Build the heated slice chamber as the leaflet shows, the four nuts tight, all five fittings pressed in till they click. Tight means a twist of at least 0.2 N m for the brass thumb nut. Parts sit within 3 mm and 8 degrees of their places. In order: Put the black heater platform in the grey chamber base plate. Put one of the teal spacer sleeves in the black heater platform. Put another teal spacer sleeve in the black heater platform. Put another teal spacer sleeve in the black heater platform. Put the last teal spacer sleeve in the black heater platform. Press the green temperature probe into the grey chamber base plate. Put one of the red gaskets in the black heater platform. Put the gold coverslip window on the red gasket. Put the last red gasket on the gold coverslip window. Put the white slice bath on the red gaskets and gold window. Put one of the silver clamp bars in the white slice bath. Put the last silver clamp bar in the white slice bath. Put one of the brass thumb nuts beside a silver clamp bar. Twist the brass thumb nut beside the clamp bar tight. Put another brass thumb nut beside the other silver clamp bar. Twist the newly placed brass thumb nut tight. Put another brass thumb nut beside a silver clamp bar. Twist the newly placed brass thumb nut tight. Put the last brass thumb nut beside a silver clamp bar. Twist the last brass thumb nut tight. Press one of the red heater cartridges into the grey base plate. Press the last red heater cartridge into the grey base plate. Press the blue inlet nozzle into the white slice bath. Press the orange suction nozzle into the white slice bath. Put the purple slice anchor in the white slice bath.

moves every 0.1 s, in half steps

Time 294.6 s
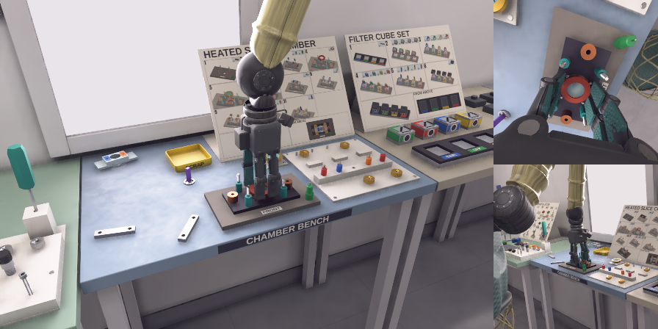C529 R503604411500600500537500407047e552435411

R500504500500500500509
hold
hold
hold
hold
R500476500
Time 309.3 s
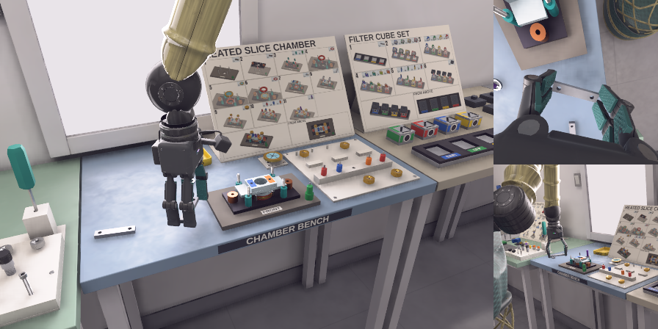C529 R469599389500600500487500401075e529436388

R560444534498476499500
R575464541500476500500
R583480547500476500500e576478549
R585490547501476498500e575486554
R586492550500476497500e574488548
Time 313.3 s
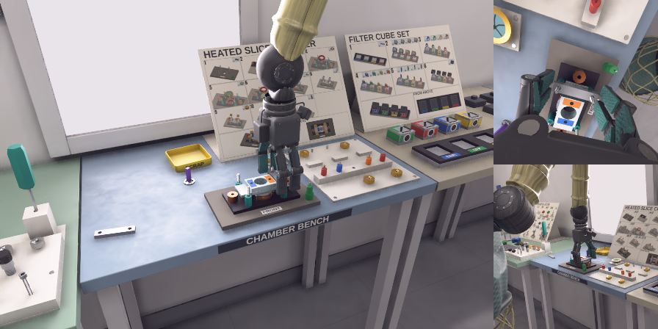C529 R513601414500600501537501407086e559432412

hold
hold
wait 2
R498476499500498500500
R492452497500492500500
R467450487500478500500e541490512
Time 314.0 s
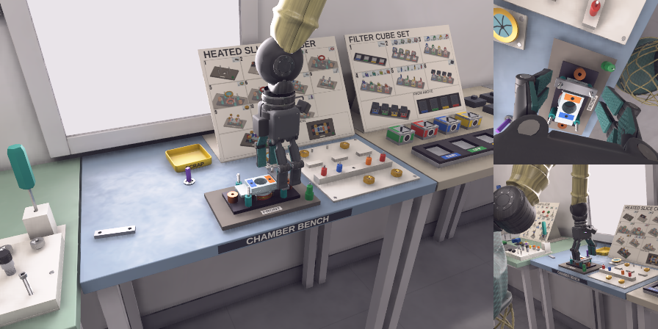C529 R512596414500600501540501408086e564429412

R436466478500464500506
R410486472498458499500
R399498466498456499500
R399502464500456500500
R400502462499458502500
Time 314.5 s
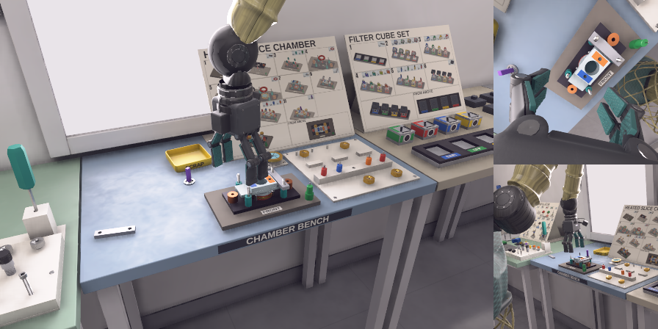C529 R492592407501600501568500426092e558435415

R397502462499458502500
R396504464499456502500
R398504465499456502500e445550508
R399504464499458502500e445550505
R399502464500458503500e443550498
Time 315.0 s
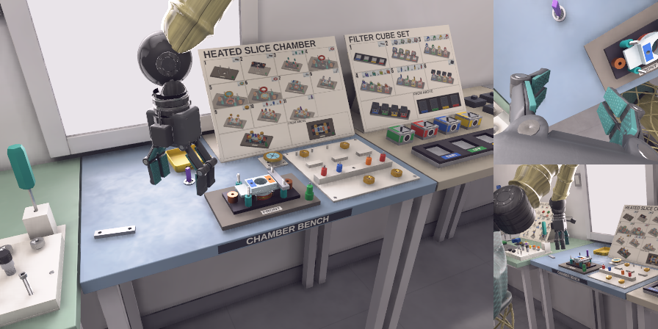C529 R462592397501600500593499462092e543448417

R396504464500456503500
R397506462499456502500
R400512465499458502500
R418526471499460502500
R440542479499464502500
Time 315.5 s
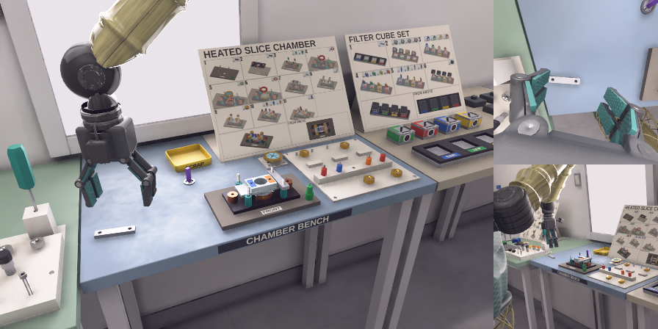C529 R436596387501600500600499502092e527463414

R467546487500470503500
R487542494500478503500
R498530499502488501500
R500518500
R501508498
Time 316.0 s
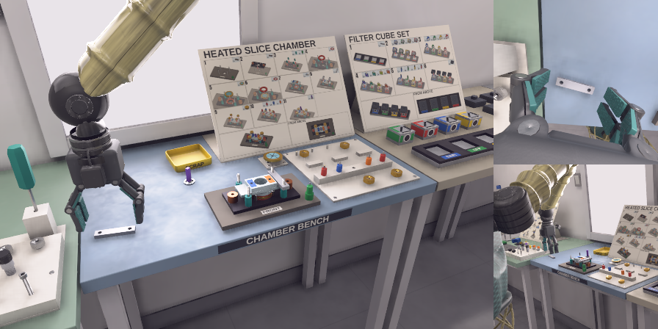C529 R432605386501600500598499519092e521471413

R501502498499500502500
hold
hold
R500516500e496514505
R498530499
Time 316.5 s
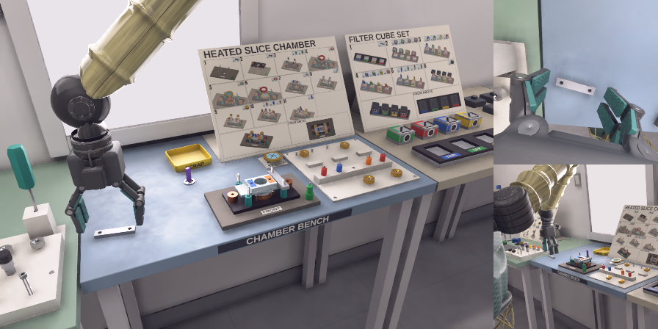C529 R432606385500600500598500519092e521472414

R500532500
R500522500
R501510498
hold
hold
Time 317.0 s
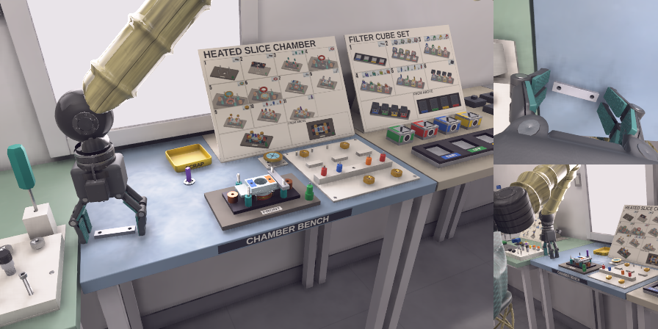C529 R432612385500600500598500519092e519475414

R500500500500500500460
R500500500500500500460
R500500500500500500460
R500498500500500500460
R500498500500500500490
R498500499500500500490
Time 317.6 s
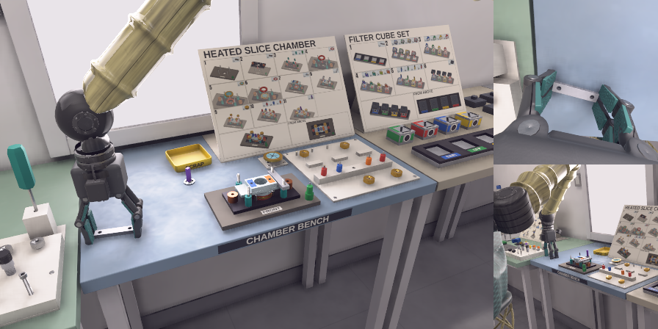C529 R432611386500600500598500519075e519475414

R500500497500500500490
hold
hold
hold
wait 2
R508480503500512500500
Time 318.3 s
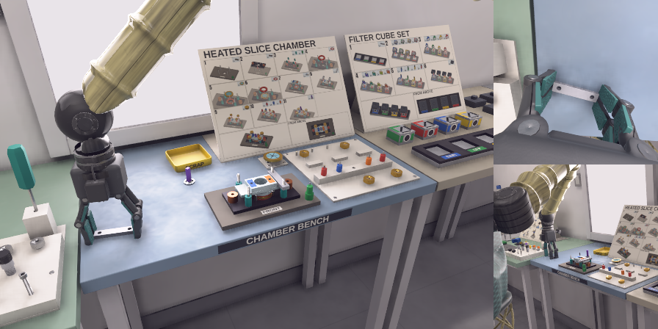C529 R432612385500600500598500519075e519475414

R521464506500526500500
R543458513500538500500
R564462519501548498500e543442506
R580466527501552498500e554436509
R595468531498554499500
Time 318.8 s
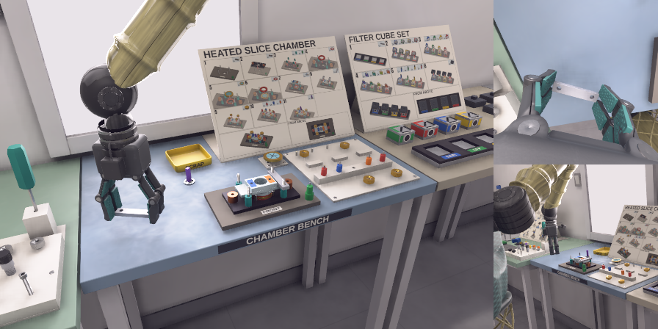C529 R445602390499600500598501482075e529461415

R601468534498554499500
R601468534500554497500
R599470532500552497500
R599470532501552498500
R601470534501554498500
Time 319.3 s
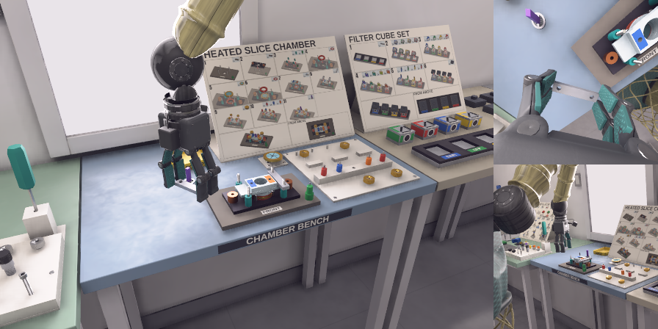C529 R471594399499600500578501437075e546442414

R596470533500554497500
R588478531500550497500e557456492
R574490525500544497500
R550508517501538498500
R528522509501528498500
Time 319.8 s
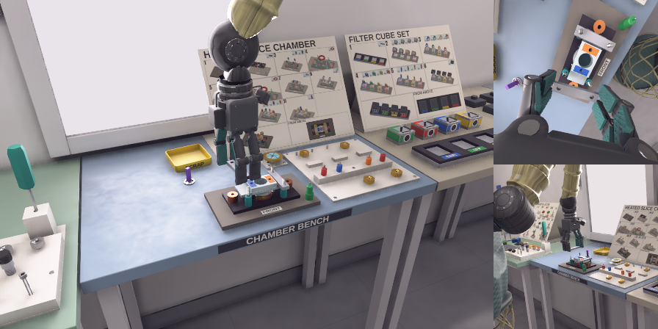C529 R492590406499600500543500410075e558431411

R512524504501516498500
R503516502
R500506500
hold
R498500499
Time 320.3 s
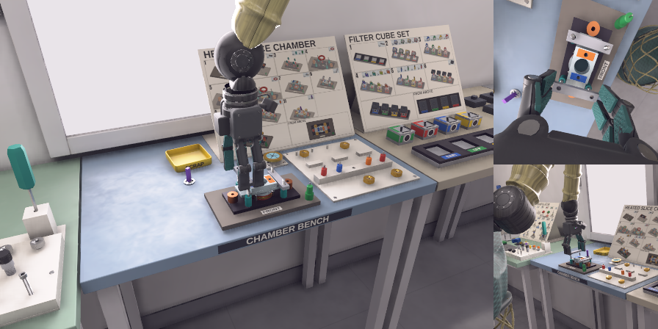C529 R494594407500600500537500407075e555432409

hold
hold
R500502500
R500506500499500502500
R500508500
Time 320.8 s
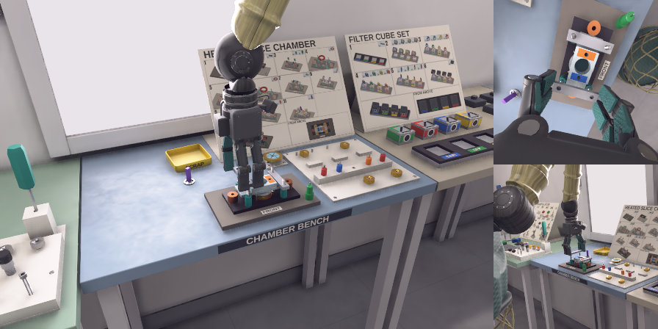C529 R494595407500600500537500407075e555433410

R502510501
R500514500
R498518499
R500518500
R501514498
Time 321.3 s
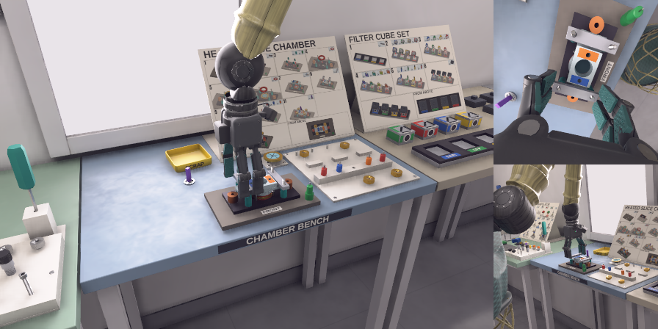C529 R494598407499600499537500407075e552435410

R501512498
R500510500
hold
hold
hold
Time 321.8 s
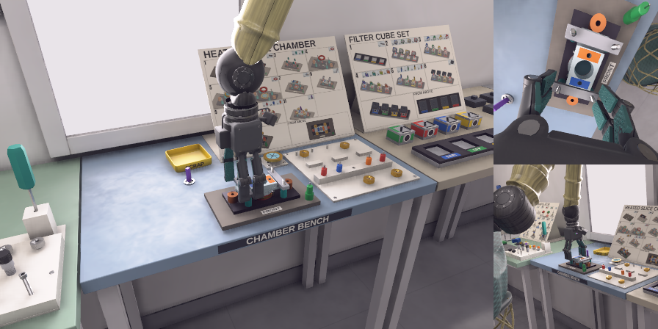C529 R494601407499600499537500407075e550436410

R500500500500500500511
hold
hold
hold
hold
hold
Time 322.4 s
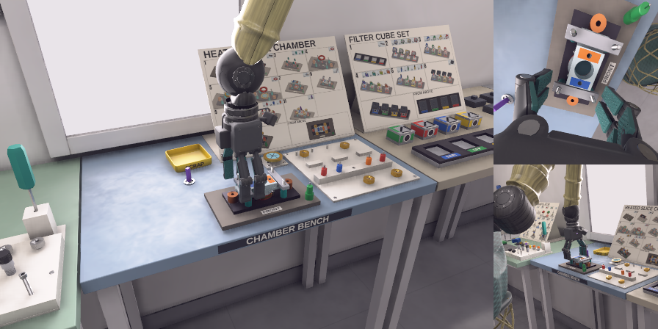C529 R494601407499600499537500407086e550436410

R501474498
R503450500
R520438503
R542444508500500500460e572466508
R570468517500502500460
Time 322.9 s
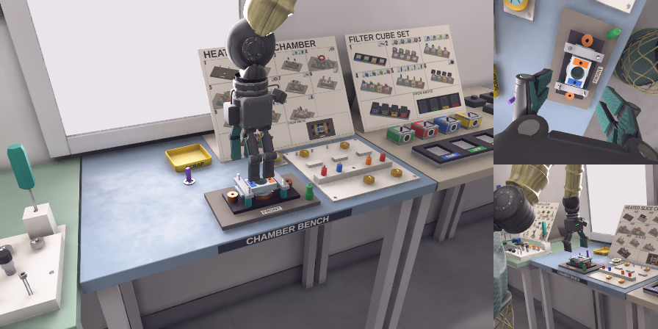C529 R500588409499600500537500407083e562429411

R595494524500502497460
R605508524500502497461
R607510523
R607512523
R607512526
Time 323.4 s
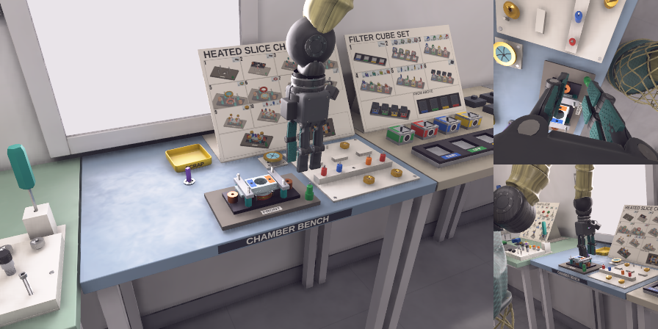C529 R529591416499600499536499407036e578424413

R607512526501502498500e555490505
R607510526
R607510526501502498500
R604512526
R592518522
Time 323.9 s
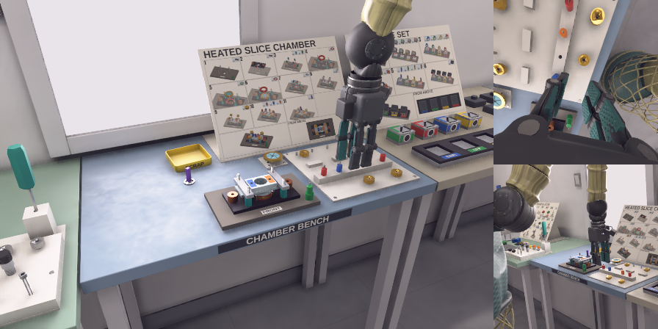C529 R557594423499600499534500406036e594422415

R575522518501502498500
R549528513
R525530507
R508524503
R502516501
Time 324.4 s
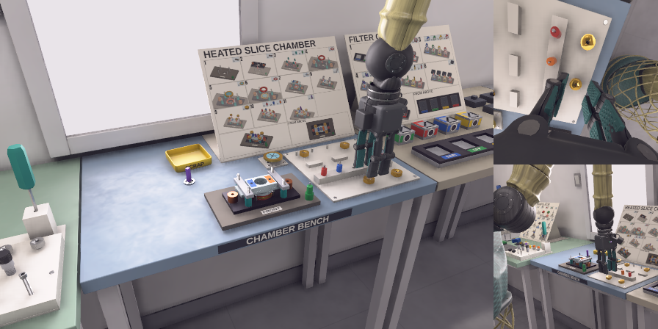C529 R566601425500600499533500406036e590425417

R500508500
hold
hold
hold
hold
R500516500
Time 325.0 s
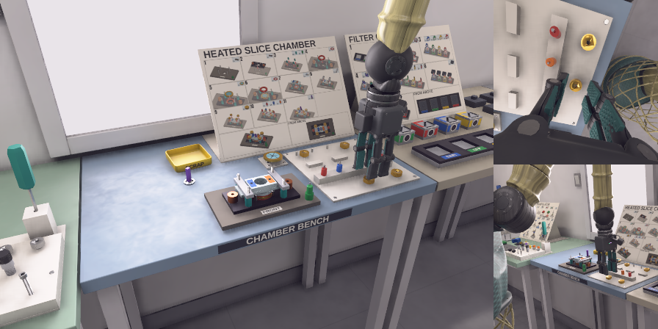C529 R566602425500600500533500406036e586425417

R500530500
R498530499
R498520499503500500500
R501510498
hold
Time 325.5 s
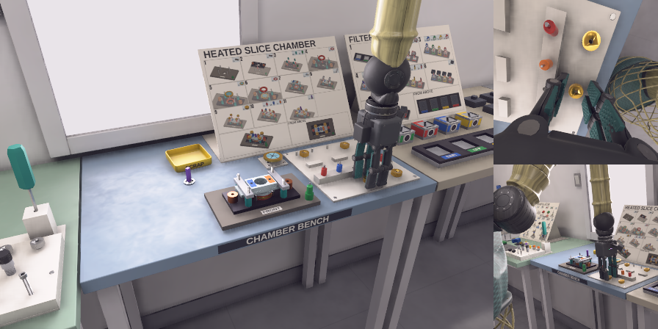C529 R566608425500600501533501406036e570430416

hold
R502500501500500500464
hold
R498498499
hold
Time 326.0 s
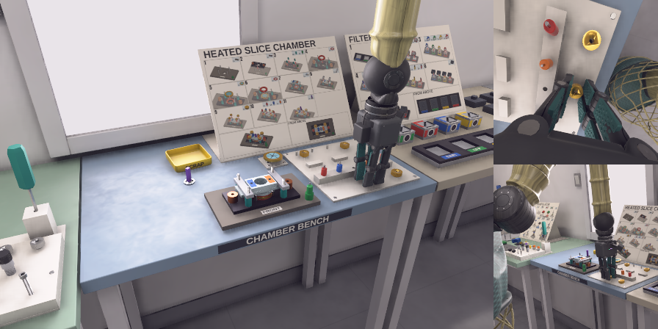C529 R566608425500600501533501406020e570430416

hold
hold
hold
R500478497
R495456496499492502500
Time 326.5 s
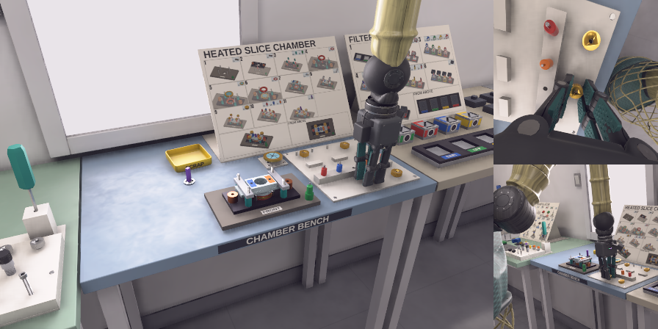C529 R566606425500600501533501406020e573428415

R479446491499462502500e641470515
R457450484498430499500e634488521
R436462481500416497500e597508525
R425472476500414500500e565522531
R423478475500412500500e538528535
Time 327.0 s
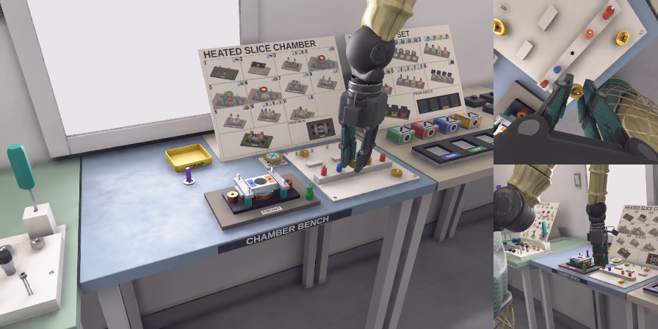C529 R553595421500600500581500441020e601426421

R424480473500412500500e523532536
R421482474499414502500
R421482474497414500500
R424480473498414499500
R424480473499414502500e488536531
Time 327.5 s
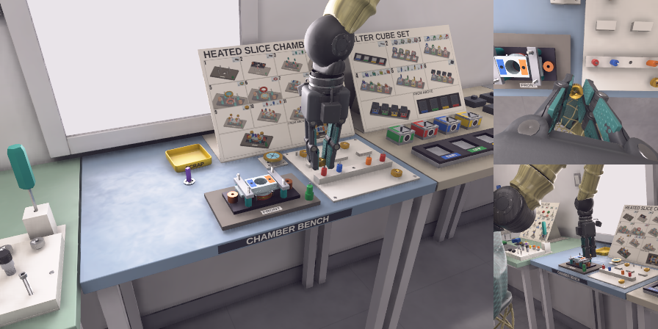C529 R535590415501600500599499511020e602434429

R424484473499412502500e482538532
R427490476499412502500e472538529
R442506480497412500500e472540529
R461518485497418500500e475542529
R483522492499448502500e484530520
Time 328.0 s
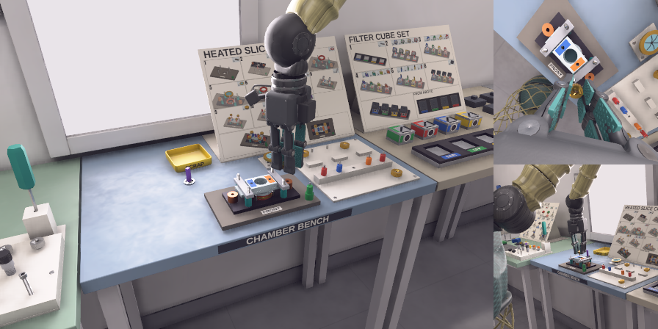C529 R516589408501600500555499584020e595445437

R496518499499480502500e490516510
R501512498500496500500e493508505
R501506498
R501504498
hold
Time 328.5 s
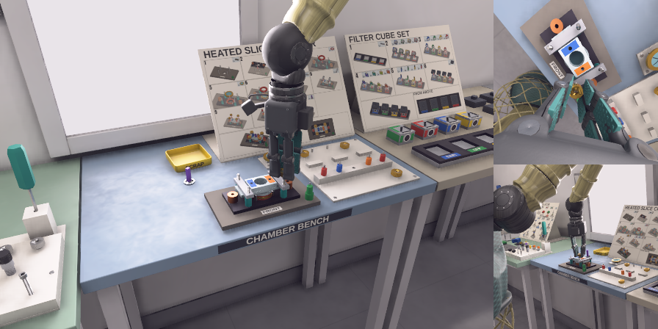C529 R515592408501600500547500588020e593447438

hold
R498498499
hold
hold
R498502499
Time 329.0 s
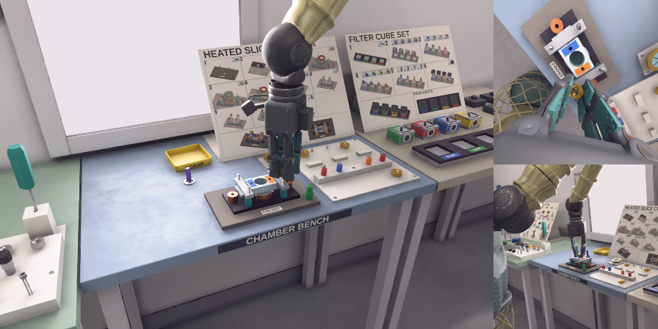C529 R515592408501600500547500588020e592447438

R497504500500500503500
R497506500
R500508500
R501510498
R500512497
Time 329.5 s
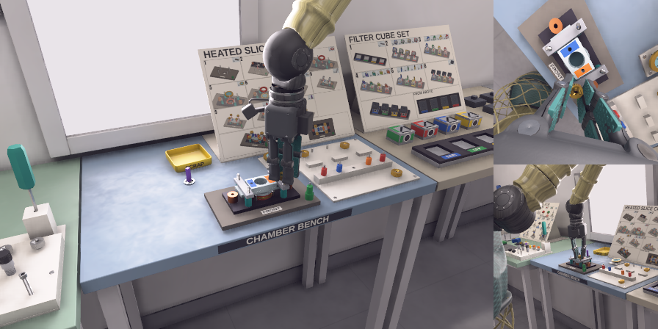C529 R515594408500600500547500588020e591448438

R498510499
R500508500
hold
hold
hold
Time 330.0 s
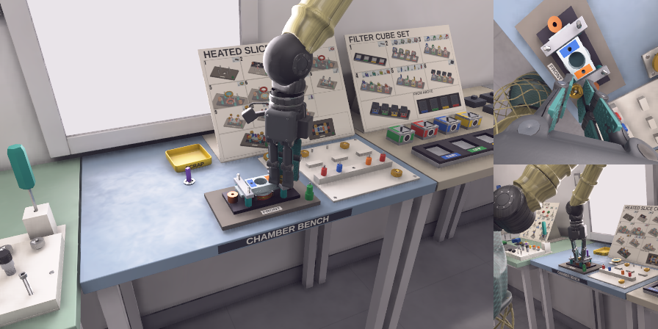C529 R515596408500600500547500588020e590448439

R498500499500544500500
R498500499500588500500e476476476
R498500499500606500500
R498498499500608500500
R498498499500612500500e456460455
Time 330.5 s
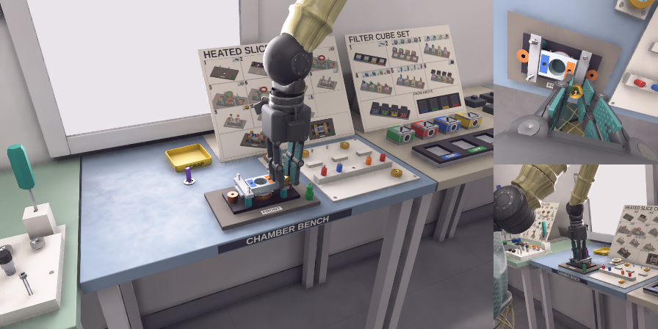C529 R515596408500600500597500526020e583441432

R498498499500614500500
R498498499500616500500
R498498499501616498500
R498498499501616498500
R498498499500616500500e441466433
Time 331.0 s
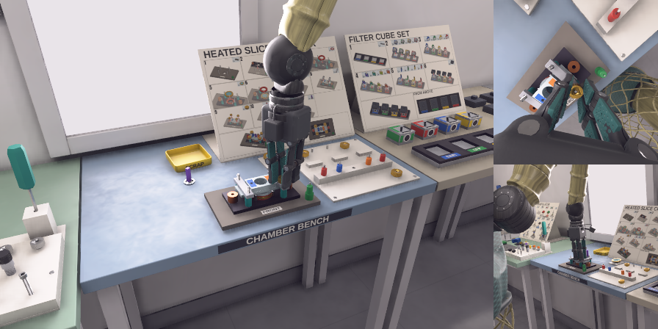C529 R515596408500600499576500435020e568430416

R498498499500616500500
R498498499501616498500
R498498499501616498500
R498498499500616500500
R498498499500614500500
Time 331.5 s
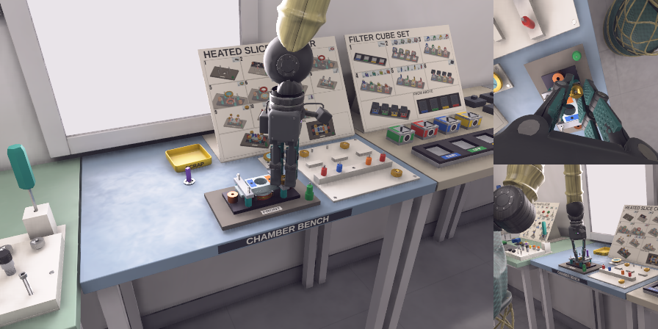C529 R515596408500600500467500406020e554425399

R498498499500614500500
R498496499500616500500
R498496499500616500500
R497496498500616500500
R497496498498616499500
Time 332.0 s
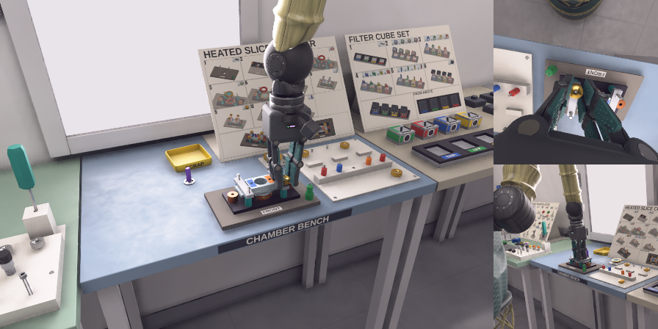C529 R515596408500600500401500485020e544423387

R497496498498614499500e476500466
R497496498500612500510
R497496498500580500509
R498498499500536500500
hold
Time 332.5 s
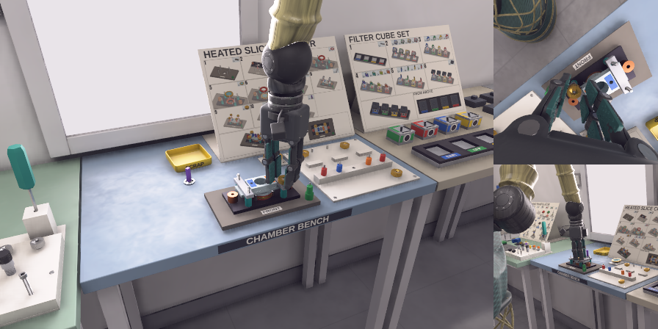C529 R515596408500600500414500552029e539423380

hold
hold
hold
hold
R501500498500450500500
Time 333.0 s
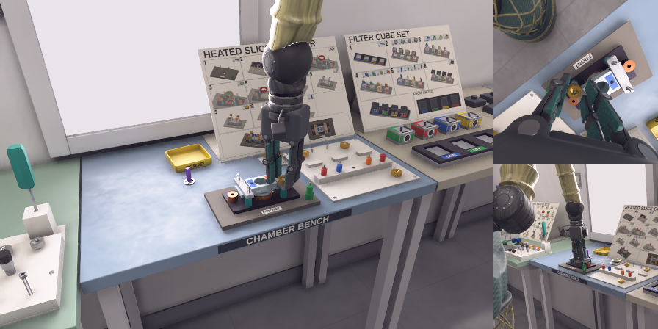C529 R515596408500600500412500548029e539423380

R501500498500400500500
R500500500500380500500
R500500500500380500500
R500498500500380500500
R500498500500380500500
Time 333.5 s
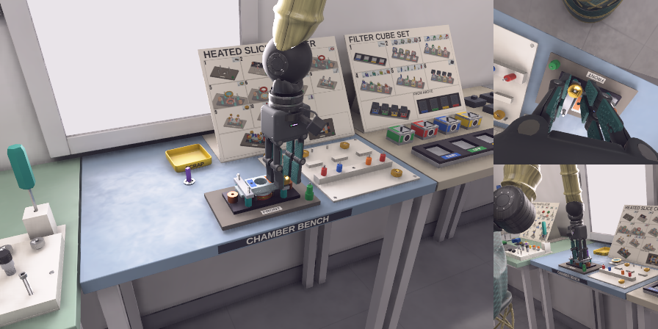C529 R515596408500600499418500442029e547423390

R500500500500380500500
R500502500500382500500e537508547
R500500500502382501500
R501500498502382501500e546512554
R501500498500380500500
